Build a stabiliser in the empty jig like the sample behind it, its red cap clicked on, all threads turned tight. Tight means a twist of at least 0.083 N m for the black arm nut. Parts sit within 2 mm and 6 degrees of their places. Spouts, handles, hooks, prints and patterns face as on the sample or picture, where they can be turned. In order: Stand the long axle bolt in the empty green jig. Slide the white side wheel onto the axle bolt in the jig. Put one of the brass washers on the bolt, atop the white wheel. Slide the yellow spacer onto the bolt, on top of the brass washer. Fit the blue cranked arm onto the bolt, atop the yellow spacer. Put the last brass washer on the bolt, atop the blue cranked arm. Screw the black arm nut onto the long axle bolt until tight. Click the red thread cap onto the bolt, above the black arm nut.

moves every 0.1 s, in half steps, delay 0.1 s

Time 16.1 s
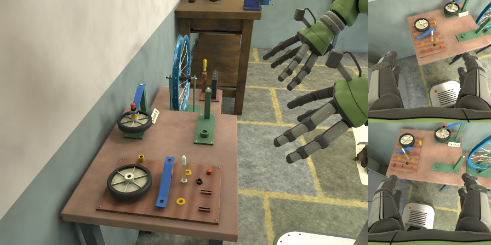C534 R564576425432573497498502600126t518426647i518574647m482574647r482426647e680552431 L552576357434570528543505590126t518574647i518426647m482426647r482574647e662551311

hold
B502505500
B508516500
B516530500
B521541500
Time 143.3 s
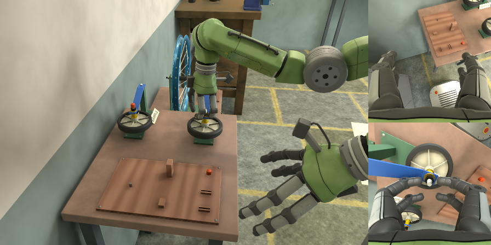C534 R513619436493600496548500412026t519479631i518521630m482520630r482480630e589571414 L536593335434570528543505590126t518574647i518426647m482426647r482574647e646566288

R514498488500386500500t500503500i500498500m500498500r500503500
R517498492500384500500t500505500i500495500m500496500r500505500
R517498494500388500500m500495500
R516500498500404500500t500504500i500496500m500496500r500505500
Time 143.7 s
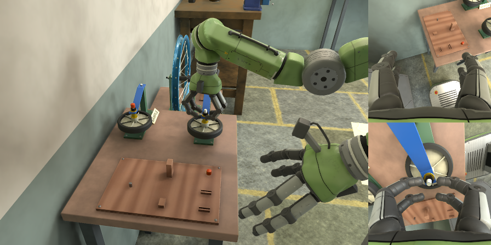C534 R515619433498600493597500477020t519483631i518518630m482518630r482483630e588573414 L536593334434570528543505590126t518574647i518426647m482426647r482574647e646566288

R512500500500426500500i500495500m500496500r500505500
R508500501500458500500t500503500m500495500r500505500
R502498500500492500500t500503500i500495500
R496498499500532500500t500499499i500499499m500499499r500501499e500502500
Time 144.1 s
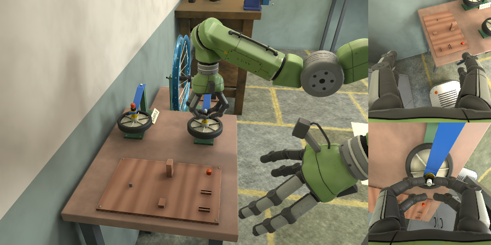C534 R518619433501600492598500521012t519486631i518514630m482513630r482488630e588574414 L536593335434570528543505590126t518574647i518426647m482426647r482574647e646566288

R492500499500566500500t500502498i500495497m500496498r500504497
R488500502500592500500m500497498
R486498504500608500500t500504498i500495498m500496498r500504498
R485498506500614500500r500503500
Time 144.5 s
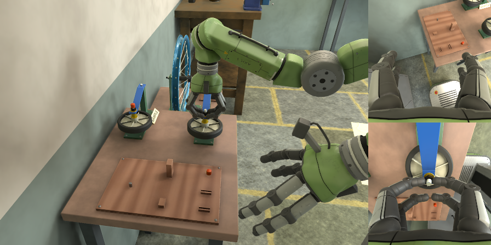C534 R515619434498600493595500470011t519486630i518513630m482509629r482492628e588573414 L536593334434570528543505590126t518574647i518426647m482426647r482574647e646567288

R487500510500614500500i500495498m500498500
R490500514500614500500t500504499i500494498r500502500
R494500515500614500500i500493497m500497499r500503499
R496500517500614502500t500505498i500491496m500496498r500504498e504494499
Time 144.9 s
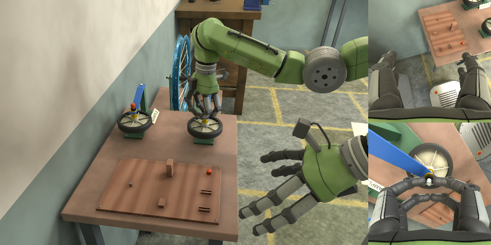C534 R512619436493600497542500409011t519486630i518513630m482508629r482494628e589570414 L536593334434570528543505590126t518574647i518426647m482426647r482574647e646567288

R500502516500612502500t500504498i500493497m500497499r500503499e504498499
R502502514500596500500t500501499i500497499m500499500r500501500
R504502512498576500500t500499500i500501500m500501500r500499500
R503500506500542500500t500498500i500502500m500502500r500498500
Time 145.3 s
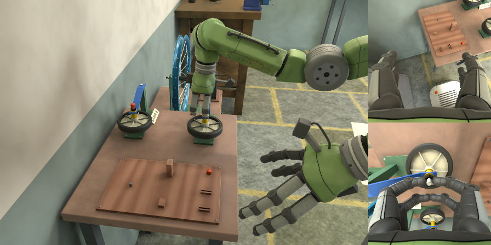C534 R512619439493600502469500405011t519486630i518513630m482507629r482494629e589568414 L536593334434570528543505590126t518574647i518426647m482426647r482574647e646567288

R502500502500516500500t500497500i500503500m500503500r500497500
Rt500497500i500503500m500503500r500497500
Rt500495500i500506500m500508500r500492500
Rm500509501r500489501
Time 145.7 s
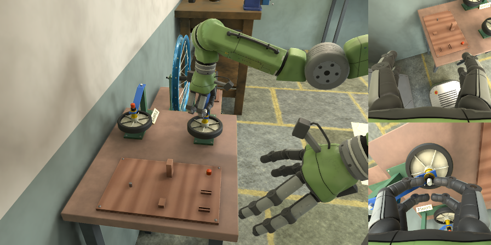C534 R512619440493600503457500410017t519483630i518516630m482511629r482491629e589568414 L536593335434570528543505590126t518574647i518426647m482426647r482574647e646567288

Rm500508502r500490502
Rm500505502
Rm500503501
R500500498500486500500
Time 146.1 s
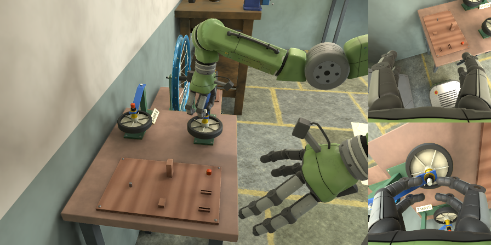C534 R512619440493600503457500410025t519480630i518520630m482519630r482481630e589568414 L536593334434570528543505590126t518574647i518426647m482426647r482574647e646567288

R499500494500456500500r500499500
R499500490500426500500
R500498486500404500500
R504498483500392502500t500499501
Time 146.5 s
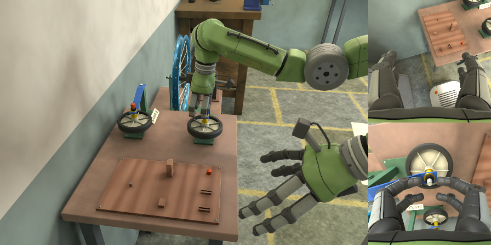C534 R512619438492600500494500400024t519480630i518520630m482520630r482480630e589570414 L536593334434570528543505590126t518574647i518426647m482426647r482574647e646567288

R506500483500388502500
R510500485500388500500
R512498486500388500500
R515500490500388500500t499505500i500496500m500496500r500504500
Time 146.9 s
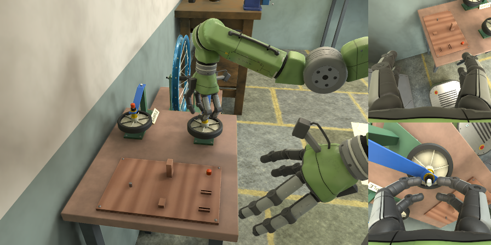C534 R513619435494600495568500427025t519479631i518520630m482520630r482480630e589572414 L536593335434570528543505590126t518574647i518426647m482426647r482574647e646567288

R515500494500388500500i500495500m500495500r500505500
R516500496500394500500t500505500
R514498498500410500500t500503500i500495500m500495500r500505500
R512498498500436500500t500503500i500495500m500495500r500505500
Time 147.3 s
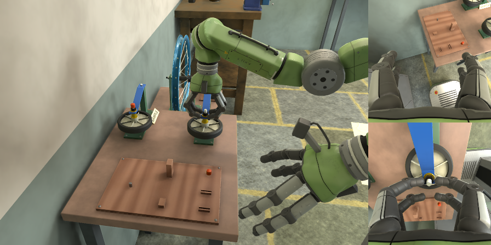C534 R517619433499600492600500496016t518484631i518516630m482516630r482484630e588573414 L536593334434570528543505590126t518574647i518426647m482426647r482574647e646567288

R506498499500468500500t500497500i500495500m500495500r500505500
R502500500500502500500t500499499i500499499m500499499r500501499
R494500499500542500500t500502498i500496498m500496498r500503498
R490500501500574500500i500497498e502500500
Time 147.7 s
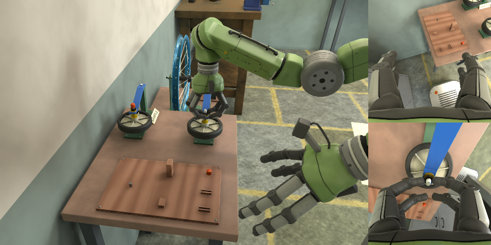C534 R517619433501600492599500511013t518483630i518512630m482512630r482489630e588573414 L536593334434570528543505590126t518574647i518426647m482426647r482574647e646567288

R486500504500596500500t500504498i500496498m500496498r500504498e502500500
R485500506500608500500t500504499i500495498
R487500508500612500500m500498499
R489500512500612500500i500494498r500502500
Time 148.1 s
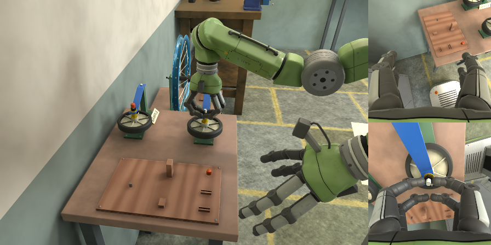C534 R514619434495600493583500444011t518485630i518513630m482508628r482492628e588572414 L536593334434570528543505590126t518574647i518426647m482426647r482574647e646567288

R492500513500612500500t500504499i500493497m500498500r500502500
R494500515500612500500
R498500516500614500500
R500500516500606500500t500502499i500495498
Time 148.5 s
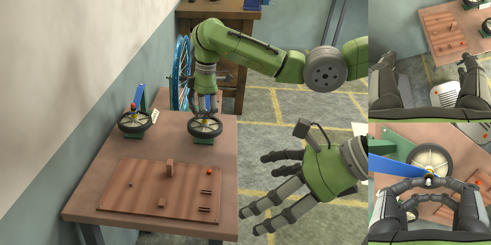C534 R512619437492600499515500401011t518486630i518513630m482507628r482493628e589569414 L536593334434570528543505590126t518574647i518426647m482426647r482574647e646567288

R502500514500588502500t500501500i500499500m500500499r500500499
R503500510500564502500t500499500i500501500m500501500r500499500
R505500503500534500500t500498500i500502500m500502500r500498500
R502502502t500497500i500503500m500503500r500497500
